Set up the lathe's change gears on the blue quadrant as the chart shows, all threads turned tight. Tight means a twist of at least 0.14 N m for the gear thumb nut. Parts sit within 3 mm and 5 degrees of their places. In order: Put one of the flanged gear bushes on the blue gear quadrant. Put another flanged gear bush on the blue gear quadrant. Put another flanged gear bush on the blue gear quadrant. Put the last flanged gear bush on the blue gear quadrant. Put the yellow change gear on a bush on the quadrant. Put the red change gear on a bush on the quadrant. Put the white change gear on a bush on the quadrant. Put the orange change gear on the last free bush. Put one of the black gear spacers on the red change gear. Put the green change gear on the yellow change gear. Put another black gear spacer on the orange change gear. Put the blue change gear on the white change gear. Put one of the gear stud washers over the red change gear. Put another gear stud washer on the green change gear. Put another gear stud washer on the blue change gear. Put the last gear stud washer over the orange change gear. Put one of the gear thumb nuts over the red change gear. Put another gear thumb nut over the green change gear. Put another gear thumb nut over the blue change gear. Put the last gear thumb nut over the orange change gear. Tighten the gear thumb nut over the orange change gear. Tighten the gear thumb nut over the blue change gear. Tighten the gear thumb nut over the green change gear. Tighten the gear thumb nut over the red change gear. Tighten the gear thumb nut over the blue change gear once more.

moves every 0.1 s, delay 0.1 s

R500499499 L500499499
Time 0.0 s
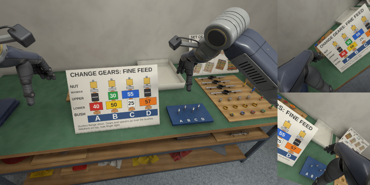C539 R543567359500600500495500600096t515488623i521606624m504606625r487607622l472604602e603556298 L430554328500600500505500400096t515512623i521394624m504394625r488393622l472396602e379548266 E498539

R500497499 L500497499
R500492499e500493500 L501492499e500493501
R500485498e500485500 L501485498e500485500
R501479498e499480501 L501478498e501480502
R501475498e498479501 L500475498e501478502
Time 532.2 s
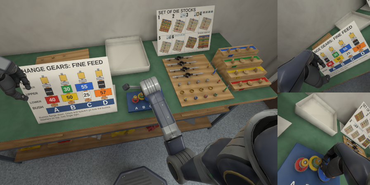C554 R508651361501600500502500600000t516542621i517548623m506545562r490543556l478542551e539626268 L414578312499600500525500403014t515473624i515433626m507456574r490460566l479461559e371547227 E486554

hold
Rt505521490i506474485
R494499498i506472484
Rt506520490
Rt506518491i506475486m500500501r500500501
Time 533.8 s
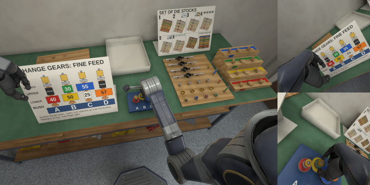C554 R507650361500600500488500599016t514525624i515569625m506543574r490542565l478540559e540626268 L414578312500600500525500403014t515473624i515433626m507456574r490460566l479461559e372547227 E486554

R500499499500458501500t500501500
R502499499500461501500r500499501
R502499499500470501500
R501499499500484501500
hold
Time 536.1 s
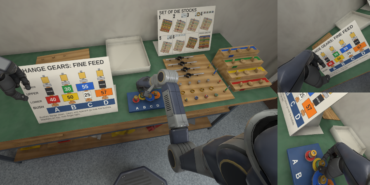C554 R506650361500600500426500567005t515532624i516560626m507544567r490540559l479540554e540625275 L414578312500600500525500403014t515473624i515433626m507456574r490460566l479461559e372547227 E486554

R501500499500515500500
R501500499500516500500t505530487m500500497
R502500499500516500500m500501498r499501499l500501499
R502500499500516500500
R502500500500516500500t509530487m500501499r500501499l500501499
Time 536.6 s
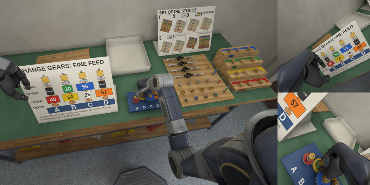C554 R506650361500600500448500585005t511533624i517560626m507544563r490541557l478541552e541626271 L414578312500600500525500403014t515473624i515433626m507456574r490460566l479461559e372547227 E486554

R502500500500517499500
R503499499500517499500t512530486i505469484r500502499
R503500499500516500500
R502500499500516500500
R501499498500516500500t514530487
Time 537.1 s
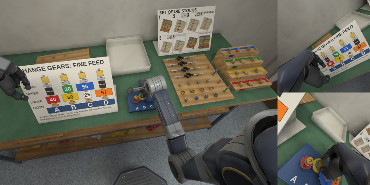C554 R506650361500600500476500597005t509533623i517559626m507545563r490543556l478542551e541626268 L414578312500600500525500403014t515473624i515433626m507456574r490460566l479461559e372547227 E486554

R501499498500516499500
R502499499500516499500
R502499499500511500500t515531486i505470485
hold
hold
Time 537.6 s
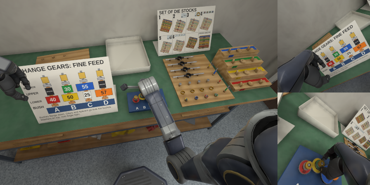C554 R506650361500600501501499600004t511533623i516559625m507545563r490543556l478542551e540626268 L414578312500600500525500403014t515473624i515433626m507456574r490460566l479461559e372547227 E486554

hold
R500499499500500500500
R497499500t510528487i506473487
Rt503520491i505476487
Rt503521491i505476487
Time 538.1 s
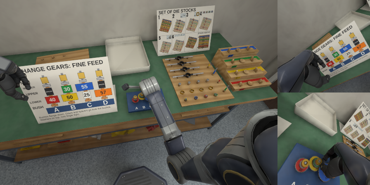C554 R508650361501600500503500600000t515542621i517551623m507545563r490543556l478542551e539626268 L414578312499600500525500403014t515473624i515433626m507456574r490460566l479461559e371547227 E486554

Ri505475486
Rt505521491i505474486
Rt505521490
Rt505519491i505476487
Rt504508495i503488493m500499503r500499502l501499502
Rt503491501i500507500m500499504r500499505l501499503
Rt502481503i498517502m500500508r500498509l500499505
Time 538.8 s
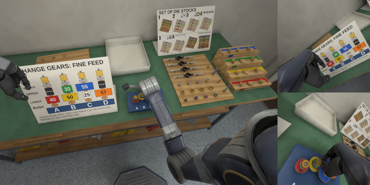C554 R508650362501600500503500600000t513543621i518552624m507545563r490543556l478542551e539626269 L414578312499600500525500403014t515473624i515433626m507456574r490460566l479461559e372547227 E486554

Rt501482503i497518502m499501507r500498507l500499504
Rt504485503i498512502m499500506
Rt502495501i499503500m500499504r500500502l500500502
Rt500500501r500500501l500500502
R501500499500495500500
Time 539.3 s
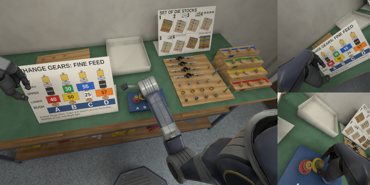C554 R507650361501600500502500600020t515523624i516571626m506544573r490541565l478540557e540626269 L414578312500600500525500403014t515473624i515433626m507456574r490460566l479461559e373547227 E486554

R499500499499483501500t499502500
R497499498499470501500
R498499498500461501500t500501499l501499501
R500499499500457501500t500501500
R501499500500460501500
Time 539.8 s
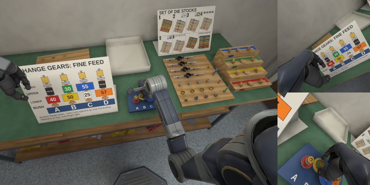C554 R506650361500600499462501593016t515525624i515570626m506543574r490541566l478540559e541626269 L414578312500600500525500403014t515473624i515433626m507456574r490460566l479461559e372547227 E486554

R501499500501469501500
R501499499501483500500
hold
hold
hold
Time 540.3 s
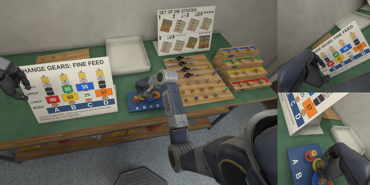C554 R505650361500600500425500566016t515526624i515570626m506543574r490540566l479539559e541625275 L414578312500600500525500403014t515473624i515433626m507456574r490460566l479461559e372547227 E486554

hold
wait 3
R502500499
hold
hold
Rt500502500i499499500
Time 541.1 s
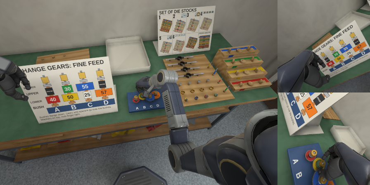C554 R506650361500600500425500567016t515526624i515569626m506543574r490540566l479539559e541625275 L414578312500600500525500403014t515473624i515433626m507456574r490460566l479461559e372547227 E486554

Rt500505500i499496500
Ri500495500
Rt500505500i500495500
Rt500504500i500495500
Rt500504500i500495500
Rt500502499i500497499
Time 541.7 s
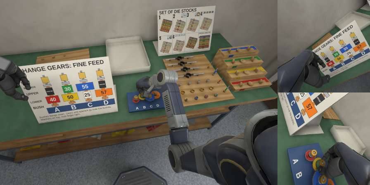C554 R506650361500600500425500567007t515531625i515564626m506543574r490540566l479539559e541625275 L414578312500600500525500403014t515473624i515433626m507456574r490460566l479461559e372547227 E486554

Rt502514495i503485495m500500498r500500499l500500499
Rt503526490i505475489m500500497r500500497l500500497
Rt504532486i506469485m500500497
Rm500500497r500500497l501501497
Rm500500497r500500497
Rt507531486m500500497r500500497l501501498
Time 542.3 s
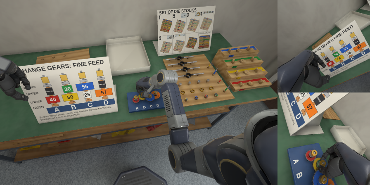C554 R506650361500600500425500566004t513533624i518560625m506544571r490540563l479540556e541625275 L414578312500600500525500403014t515473624i515433626m507456574r490460566l479461559e372547227 E486554

Rm500500497r500500497l500500498
hold
R503498502500505500500m500500497r500501497l500500498
R503498502500512500500
R503499501501516500500t508531486m500500497l500501498
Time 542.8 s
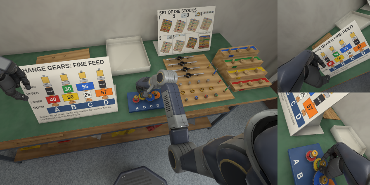C554 R505650361500600499427501568004t513533624i517560625m507544566r490541559l479540553e541625275 L414578312500600500525500403014t515473624i515433626m507456574r490460566l479461559e372547227 E486554

R503498502501517500500i505471487m500501498r499501499
R504498502501517500500
R504499502501517500500t512531486m500501499r499501499l500501500
R504499502500518500500
R504499501500517500500
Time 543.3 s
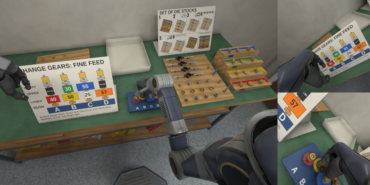C554 R506650361500600500449500586005t510533624i516560625m507545563r490542557l478541551e542626270 L414578312500600500525500403014t515473624i515433626m507456574r490460566l479461559e373547227 E486554

R504499501501517499500t512532485i505472487r500501499
R506499502501518499500t504529486
R508499499500518499500t495511495i506473486
R508498497500517500500i505474486
R507499497500517499500t494510495
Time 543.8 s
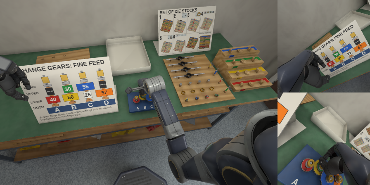C554 R505650361499600500478500598000t525553617i517554624m507545563r490543556l478542551e542626268 L414578312500600500525500403014t515473624i515433626m507456574r490460566l479461559e373547226 E486554

R508499497499513499500t494511494i505473486
R508499497
R508500497500502499500
Rt494512494i505472485
Rt493506497i503479490m500501498r500501498l500501498
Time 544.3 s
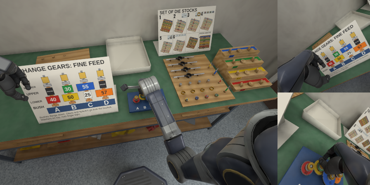C554 R505650361499600500494500600000t526553617i517554624m507545563r490543556l478542551e541626268 L414578311500600500525500403014t515473624i515433626m507456574r490460566l479461559e373547226 E486554

R502499498500500500500t492498501i501487495m500501497
Rt491490503i499495499r500501498
Rt491486504i499500501m499500500r500501500
Rm500499504r500499503l501498502
Rm500498505r500498504l501498504
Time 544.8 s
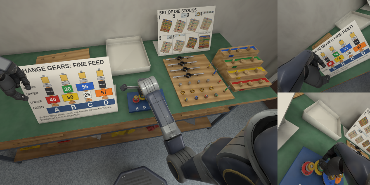C554 R504650362499600501494499600000t524549619i516556626m506546560r490544554l478543549e540626269 L414578311500600500525500403014t515473624i515433626m507456574r490460566l479461559e373547227 E486554

R507501498t493491503i500499499m500500502r500499502l500499501
R511502497499500499500t494489503i499504500m500500502r500499502l500499501
R513502497499494498500t494484504i499510500m500499507r500498506l500499504
R512502497499482498500t492481504i499511500m500499509r500499505l501498507
R509503497499471499500t489479504l501499506
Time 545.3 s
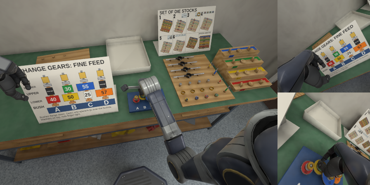C554 R505649361499600501490499599000t525543620i515560626m507544567r490541560l478540553e541626269 L414578312500600500525500403014t515473624i515433626m507456574r490460566l479461559e373547227 E486554

R509503496499465499500t487477505i500503500m500499503r500500502l501499504
R509503497499464500500t485475505m500500502r500500502
R503499499500465501500t492492501r500500502l500500501
R500499500500473501500t500503500r500500502
R499499500500486501500t503508499
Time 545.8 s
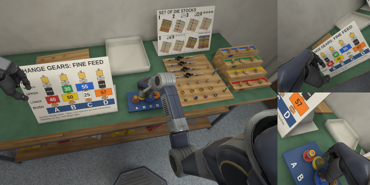C554 R506650361501600500435501576022t512518625i515568626m507544574r490541565l479539560e541625273 L414578312499600500525500403014t515473624i515433626m507456574r490460566l479461559e372547227 E486554

Rt502508499
hold
R502500499t500501500
hold
hold
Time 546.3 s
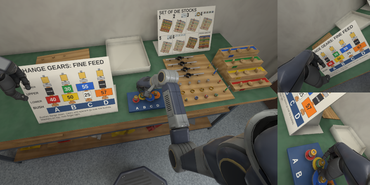C554 R507650361500600500426500567014t515527624i515568626m507544574r490541566l479539560e541625275 L414578312500600500525500403014t515473624i515433626m507456574r490460566l479461559e372547227 E486554

hold
hold
R500499499
R500499499
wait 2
R500500500500496499500
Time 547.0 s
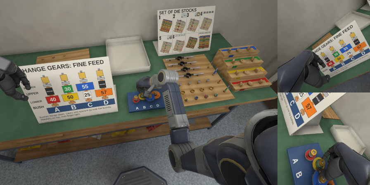C554 R506650361500600500426500567015t515526624i515568626m507544574r490541566l479539560e541625275 L414578312500600500525500403014t515473624i515433626m507456574r490460566l479461559e372547227 E486554

R499499500501494499500
R499499500501499500500
R500499499500504501500
hold
R501499499500502500500
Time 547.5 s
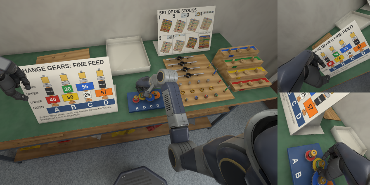C554 R506650361500600500425500566015t515526624i515568626m507544574r490541566l479539560e541625275 L414578312500600500525500403014t515473624i515433626m507456574r490460566l479461559e372547227 E486554

hold
hold
Rt500504500i500494500
Rt500505500i500493500
Ri500493500
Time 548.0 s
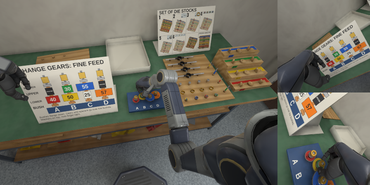C554 R506650361500600500426500567011t515528624i515565626m507544574r490541566l479539560e541625275 L414578312500600500525500403014t515473624i515433626m507456574r490460566l479461559e372547227 E486554

Rt500504500i501493500
Rt500506498i501491497m500500499
Rt502518494i504480492m500500497r500500498l501500498
Rt503529488i506471485r500500497l501500497
Rt503531486i506469484m500500497r500500497
Rt503531486i506469484m500500497r500500497l501500497
